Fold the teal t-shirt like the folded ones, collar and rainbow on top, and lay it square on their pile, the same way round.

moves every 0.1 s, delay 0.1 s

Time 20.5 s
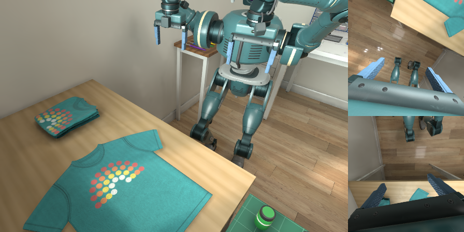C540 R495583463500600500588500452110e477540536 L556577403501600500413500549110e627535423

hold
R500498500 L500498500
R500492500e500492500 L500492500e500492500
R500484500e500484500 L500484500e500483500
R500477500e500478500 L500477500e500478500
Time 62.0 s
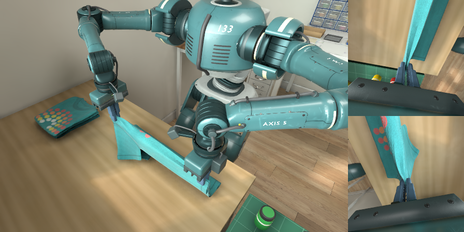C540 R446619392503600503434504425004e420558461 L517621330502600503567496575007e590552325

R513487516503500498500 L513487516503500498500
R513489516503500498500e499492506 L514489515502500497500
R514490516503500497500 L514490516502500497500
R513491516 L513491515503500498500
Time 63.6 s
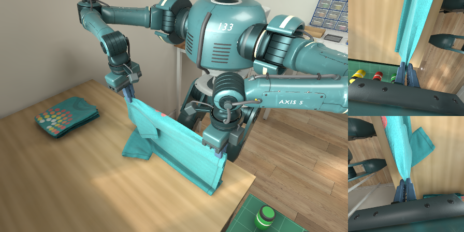C540 R458610406509599510434514426004e419553467 L529612344509599510566486574007e599550327

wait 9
R497503497502500498500 L498503497501500498500
R494506494503500497500 L495507494503500497500
R492509491504500496500 L493509491504500496500
R492510491504500497500 L493510491505500496500
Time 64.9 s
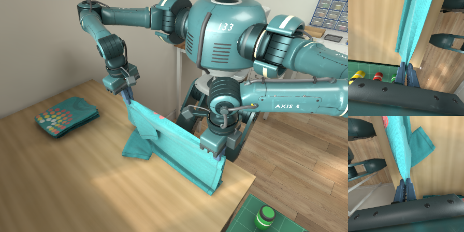C540 R457612405512598513435517426004e419554466 L528614342512598513566482573007e596550326

R492511491505500497500 L492511491505500496500
R492512490505500496500 L492512490504500496500
R491513489505500495500 L491512489504500496500
R490513490505500496500 L491513489505500496495
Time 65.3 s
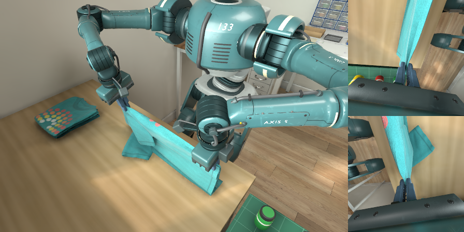C540 R454617400518596520436526428004e420557461 L525618338518596519564474572007e590552325

R491514490505500496500 L491514489505500496500
R491515489505500496500 L491515490505500496500
R491516489506500496500 L491516490505500495500
R490516489506500496500 L491517489505500495500e477506500
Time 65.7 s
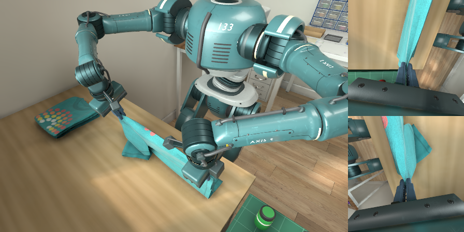C540 R450623396524593527438536430004e421561455 L521624334523593527562465570005e582555324

R490517489505500495500e507509483 L491517489506500495500
R491517490505500495500 L491516489505500496500
R491517490505500497500 L491517490504500496500
R492518490504500497500 L492519490504500497500
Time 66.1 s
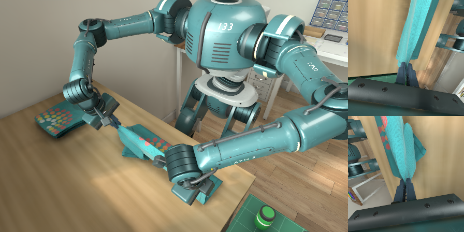C540 R446630392530589534441545433004e424565447 L517631330530589534559455567005e572558324

R491516489502500498500 L491517490503500498500
R491516490502500499500 L492516490501500498500
R491516491 L492516490
R491516491 L492516491501500499500
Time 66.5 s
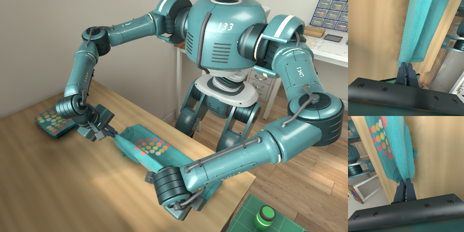C540 R442637388533587537442550435004e428570441 L513638326533587537558451565005e564564325

R491514490500500500500 L492514491
R492513490 L492513491
R492511490 L492511490
R492510491 L492510491
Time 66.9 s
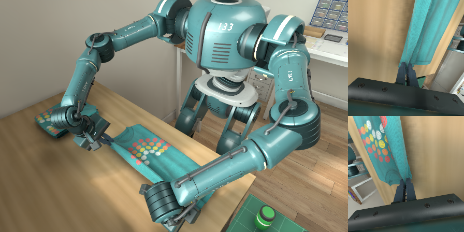C540 R439643384533587537442550435004e432574435 L510644322533586538557450565005e557569327

R492508491 L493509491
R493507492 L494508492
R496504495 L496504495
hold
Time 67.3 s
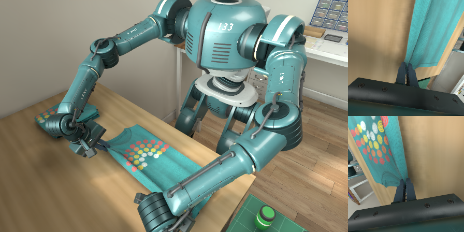C540 R436646381534587537442550436004e437577429 L507648318533587538558450565005e551572330

hold
hold
hold
R500500500500500500512 L500500500500500500511
R500499500500500500524 L500499500500500500523
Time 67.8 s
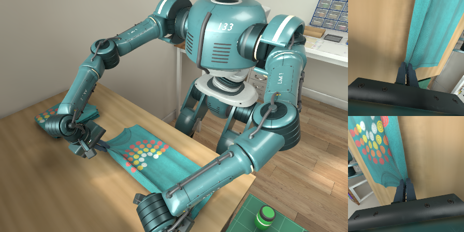C540 R436646380533587537442550435004e438577429 L507648318533587537558450565005e551573330

R499498500499500501500 L500498499499500500500
R499498500499500501516 L500498499499500501529
R499498499498500502500 L499498499498500502500
R499497498496500503500 L498497499497500503531
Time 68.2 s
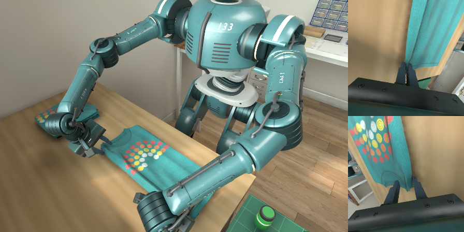C540 R435646380532587536442549435034e437576430 L507647318532587536558452565006e551572330

R498495497495500504500 L497495498495500504500
R497492497493500505500 L497492496493500506500
R496488495491500507500 L496487495491500508500
R496483495490500509506 L496482495490500509504
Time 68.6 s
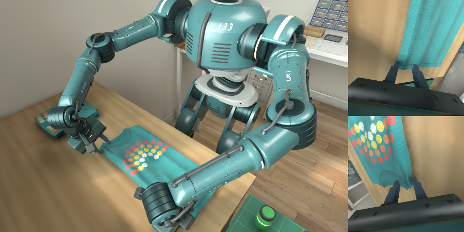C540 R435644379527591530439541432034e433573433 L506645317527591530561459568036e556569328

R498477497489500509500 L497476496489500509500e525476493
R499473499489500509512 L498473498489500509510e526476495
R502472501489500509500 L500471502489500510500e530476496
R505473503490500509511 L502473505490500510511
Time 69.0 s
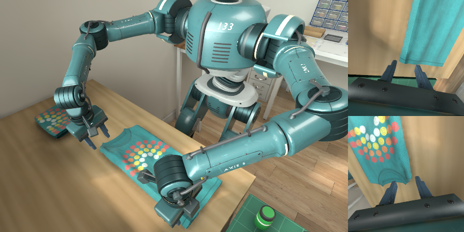C540 R433633378512598514435519427050e427565442 L504635315513598514565481573050e566560325

R507475504490500508500 L503475507490500509500
R507481505491500507500 L503481508491500507500
R505490503 L502489505495500504500
R502497501498500501500
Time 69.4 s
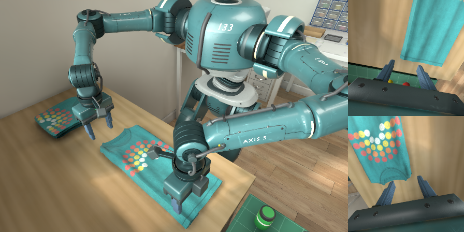C540 R436624379500600500433500426060e423559451 L505625318500600500567500575060e577553324

hold
L500501500500500500500
hold
hold
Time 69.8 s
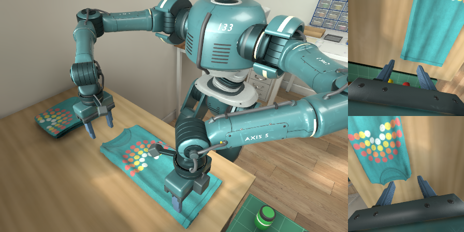C540 R436624379500600500433500426060e422558452 L505625318500600500566500575060e579553324

hold
L500500500
R501500499500502500510e501495498 L501500503500498500510
R503500496500508500500e502496495 L503500507500494500500
R506500494500513500500 L505500511500490500500
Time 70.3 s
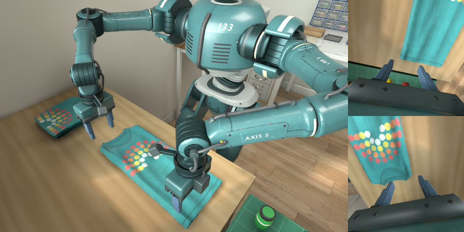C540 R436624379500600500433500426064e423558452 L506625319500600500566500575064e579552324

R507500493500515500500 L506500514500488500500
R507500492500516500500 L505500516500487500500
R507500491500517500500 L505501516500487500500
R508501491500517501500 L505501517500486500500
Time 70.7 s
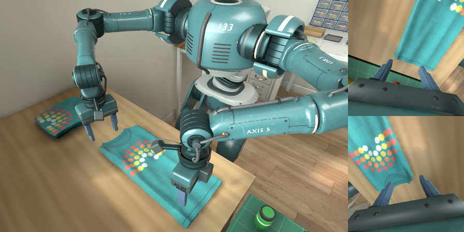C540 R439624376500600500417500444070e424557449 L508625325500600500551500586070e581552324

R509501490500518501500 L504501518501485500500
R509501490500518500500 L503501518501484500500e500495501
R510501490500518500500 L503502519500484500500e500497500
R510502491499519500500 L503502519500484500500e500499500
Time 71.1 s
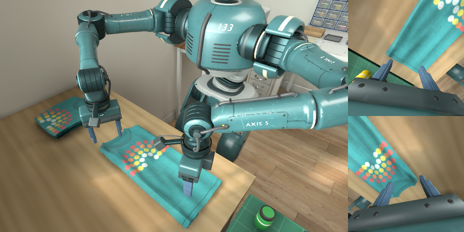C540 R442624372500600500407500464070e426558444 L510625331500600500533500594070e582551324

R510502490499519500500 L502502520500483500500e498499500
R511503490500519500500 L501502520500483500500e497499500
R512501490500518500500 L500501521500483500500e495498500
R512502490500519500500 L500502521501482500500e494498500
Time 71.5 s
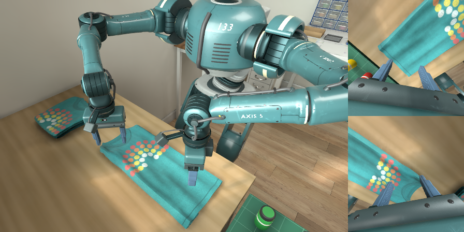C540 R447625367500600500400500494070e428558439 L511626341500600499507501600070e582551324

R512503490499519500500 L498503521501481500500
R512503490499519500500 L497503522500481500500
R511503490500519500500 L496503523500481500500
R512504490500518500500 L495503523500481500500
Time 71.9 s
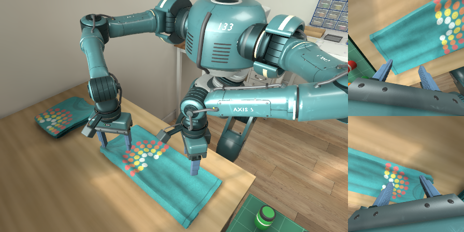C540 R452626363500600500402500521070e431558435 L510627350500600500480500598070e578550324

R512504490500516501500 L494503523501481500500
R512504491500515501500 L493504522500482500500
R512504491500513500500 L492504521500484500500
R511505491499511500500 L491505519500486500500e480499503
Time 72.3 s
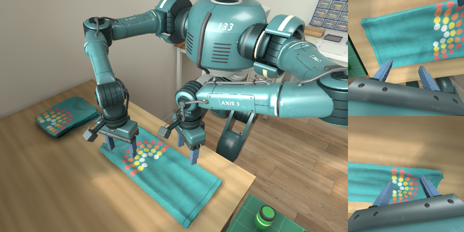C540 R456628360500600500409499541070e435559430 L508628358500600500458500591070e572551325

R511505491499509500500 L490505517501487501500
R510505492500509500500 L490505516500488501500
R511506493500508500500 L490505516500490500500
R510506493500507500500 L489506515500491500500
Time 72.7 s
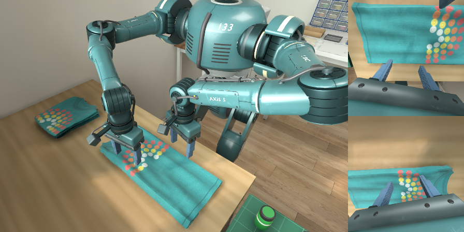C540 R462630356500600500417500556070e438561426 L504631366500600500440500580070e564551326

R509506493500506500500 L489507514500492500500
R509506493500505500500 L490507513500493500500
R509507494499505500500 L490507512501494500500
R508507494499504500500 L490507511501494500500
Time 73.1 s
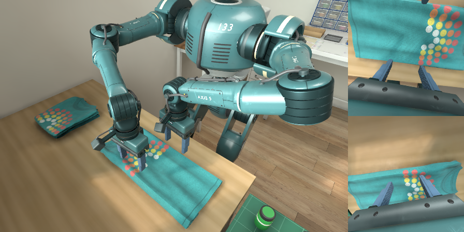C540 R465633353500600500422500562070e442562422 L499634372500600500431501573070e556553328

R508507495500503500500 L490507510500495500500
R507506495500502500500 L490507510500496501500
R507505495500502500500 L491507509500497501500
R505504496 L493505506500497500500
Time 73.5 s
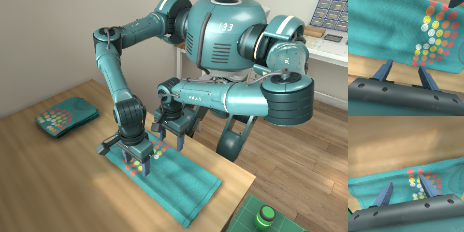C540 R469635350500600500425500566070e444564420 L495637377500600500426500568070e550555330

hold
L499500501
hold
hold
R500507500 L500507500e499500500
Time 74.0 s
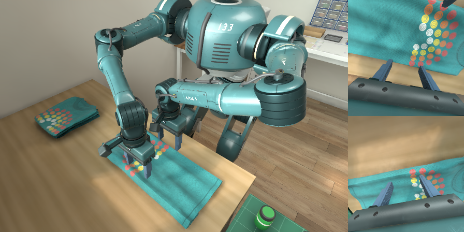C540 R470636350500600500425500567070e446565419 L494637378500600500425500566070e547557331

R500513500 L500514500
R500518500 L500518500
R500519499 L500519499
R500518500 L500518500
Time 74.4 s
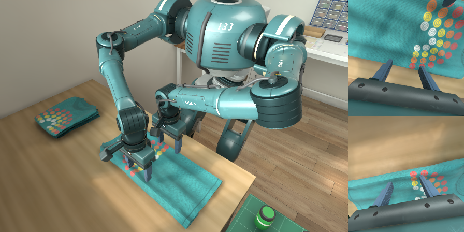C540 R470642350500600500425500567070e446567418 L494643378500600500425500566070e546558332

R500515500 L500516500
R500512500 L500513500
R501510500 L500510499
R500508500 L500508500
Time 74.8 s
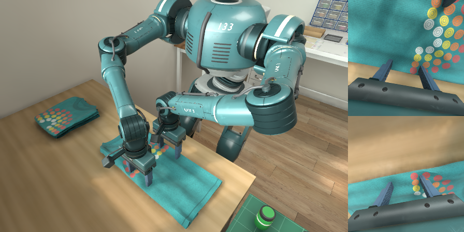C540 R470648350500600500425500567070e447571418 L494649378500600500425500566070e545563332

R500506500 L500506500
R500504500
hold
hold
hold
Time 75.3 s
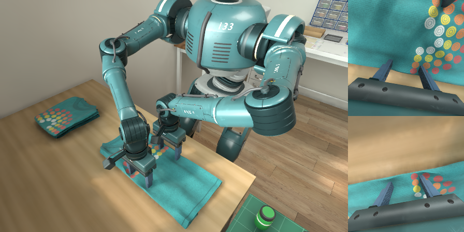C540 R470649350500600500425500567070e448572418 L494650378500600500425500566069e545564332

R500503500500500500493 L501503500500500500493
hold
hold
L501504500500500499504
hold
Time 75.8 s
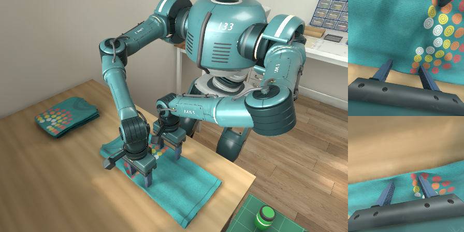C540 R470649349500600499425500567063e448572418 L494650378500600500425500566069e545564332

hold
hold
L501503500500500500497
hold
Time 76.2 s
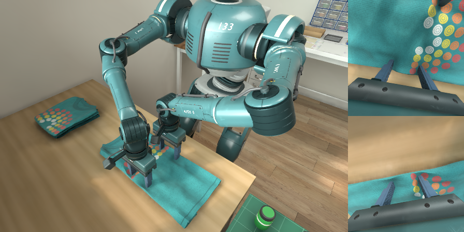C540 R470649349500600499425500567063e448572418 L494650378500600500425500566064e545564332

hold
hold
R500503501501500500492 L501503499500500499494
hold
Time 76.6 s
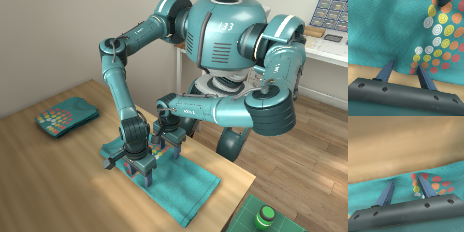C540 R470649349500600499425500567063e448572418 L494650378499600500425500566057e545564332

hold
hold
R499503501501500500493 L500504500500500500493
hold
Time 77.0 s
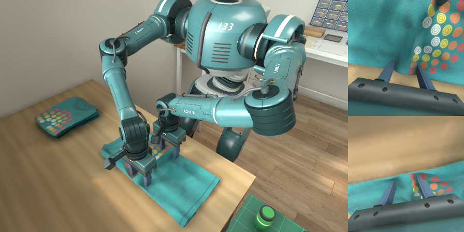C540 R470649350500600500425500567055e448572418 L494650378500600500425500567055e545564332

hold
L501503499
R500503500500500500493 L501503499500500499493
hold
hold
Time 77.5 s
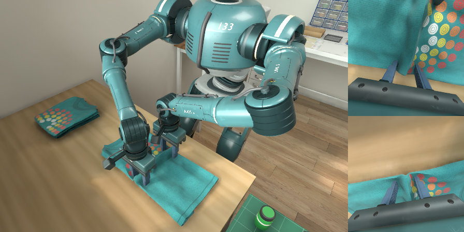C540 R470649349500600500425500567042e448572418 L494650378500600500425500567042e545564332

hold
R499503501501500500493 L501504500500500500492
hold
hold
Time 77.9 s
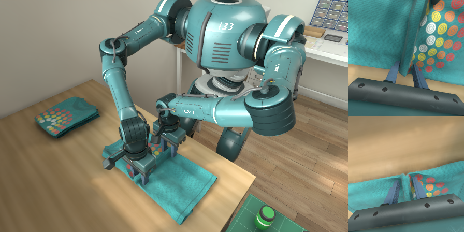C540 R470649350500600500425500567035e448572418 L494650378500600500425500567034e545564332

hold
R500503501500500500493 L501503499500500499493
hold
hold
hold
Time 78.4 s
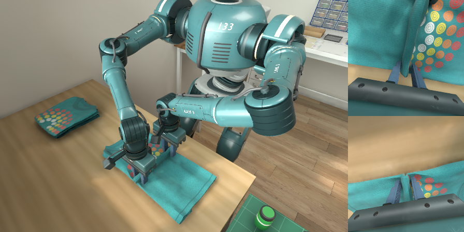C540 R470649350500600499425501567028e448572418 L494650378500600500425500567027e545564332

R500503500501500500492 L500504500500500500493
hold
hold
hold
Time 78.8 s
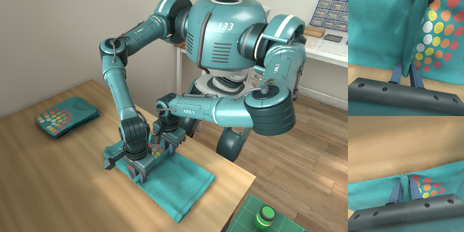C540 R470649350500600500425500567020e448572418 L494650378500600500425500567021e545564332

R500503501500500500493 L501503499500500500492
hold
hold
hold
R499503501501500500494 L501504500500500499495
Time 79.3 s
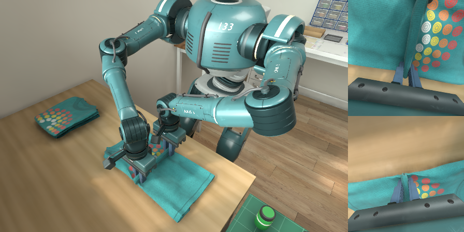C540 R470649350500600499425500566014e448572418 L494650378499600500425500567013e545564332

hold
R500503500
hold
R500503500500500500495 L501504500501500500495
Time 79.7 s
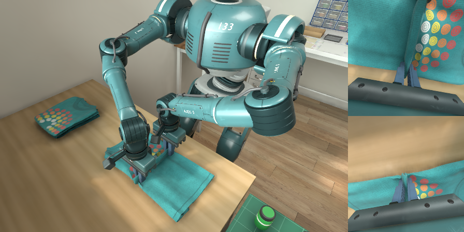C540 R470649350500600500425500566009e448572418 L494650378500600499425500567009e545564332

R500503500500500500495 L501504500501500500495
L501503499500500499500
hold
hold
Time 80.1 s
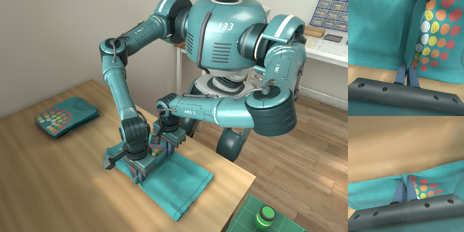C540 R470649350500600500425500567007e448572418 L494650378499600500425499567007e545564332

hold
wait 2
R499496500 L501497500
R499490500 L501490500e500490499
R500484500 L501484500
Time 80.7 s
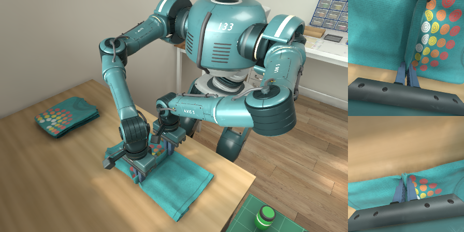C540 R470648350500600500425500567007e448572418 L494649378500600500425500567007e545564332

R500480500 L501480501
R500477500 L500478500
R500477500 L500477500
R500476500 L500476500
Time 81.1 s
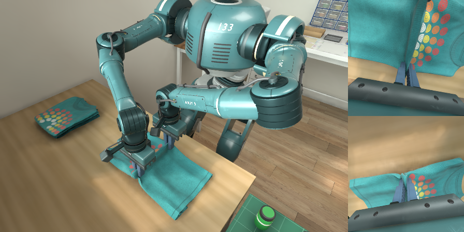C540 R470640350500600500425500566007e446568418 L494641378500600500425500567007e546559331

R500475500 L500475500
R499474500 L500474500
R500474500 L500473500
R500473500 L500473501e505483500
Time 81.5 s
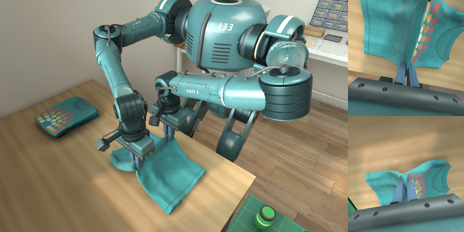C540 R470629350500600500425500566007e445562419 L494630378500600500425500567007e548553331

R500472500e500482501 L501473500e506482500
R500472500 L500472501e506484500
R500472500 L500472501e505485501
R500473500 L500473500e505486501
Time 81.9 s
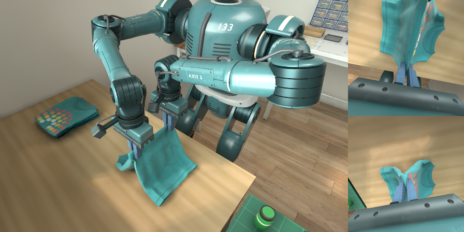C540 R470619350500600500425500566007e445555420 L494620378500600500425500567007e550546331

R499473500 L501473500e506485501
R499474500 L500473500
R500475499 L500474500
R500476499 L500476500
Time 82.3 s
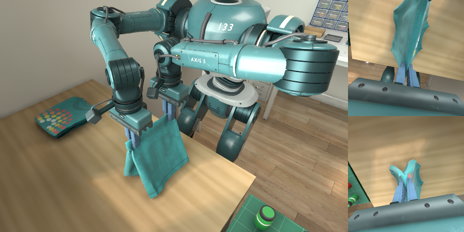C540 R470606350500600500425500566007e445549420 L494607378500600500425500567007e552540332

R500476500 L500477500
R500478500 L500478500
R500480500500501500500 L500479501
R500482500 L500482500
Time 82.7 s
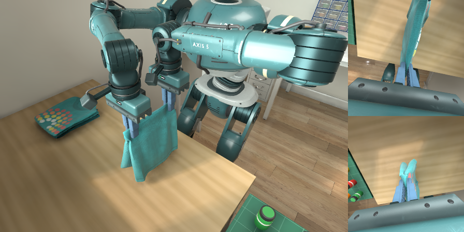C540 R470597350500600500425500566007e446545421 L494598378500600500425500566007e554536333

R500484499 L500485500
R500490500 L500491500
hold
R500500500
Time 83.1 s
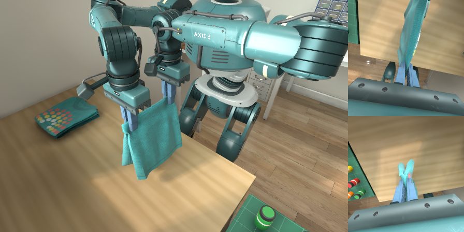C540 R470591350500600500426500567007e447542421 L494593378500600500425500566007e555534333

hold
hold
hold
R494499506501503501500 L499499503501504501500
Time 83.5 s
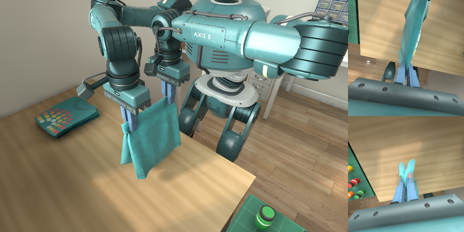C540 R470591350500600500426500567007e447542421 L494593378500600500425500566007e555534333

R489498512501507502500 L497498506501507501500
R486497516501509502500 L495497508502509502500
R485497518502510502500 L494497509502510502500
R484497519503511501500 L494497509502511502500
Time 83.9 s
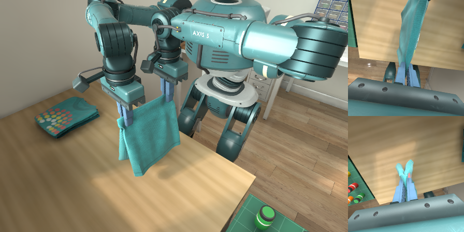C540 R466591354498600501431498572007e444541424 L493592380498600501431498572007e554534334

R484497520503512502500 L494497509502512501500
R483497522502512502500 L493497510503512501500e494500502
R483497524503512502500 L493497510503512502500
R483497525503513502500 L493497511503513502500
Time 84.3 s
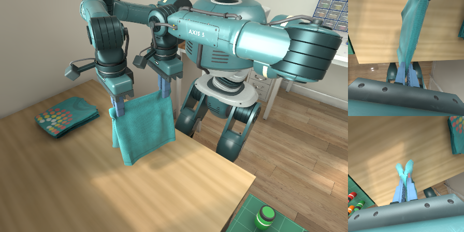C540 R460589362496600505444494582007e439539430 L490591384497600505444494582006e551535334

R484498526503513502500 L492498511503514502500
R484497527504514501500 L492498511503514502500
R484497528504514501500 L492498512503513502500
R485498528504514501500 L492497512504513501500
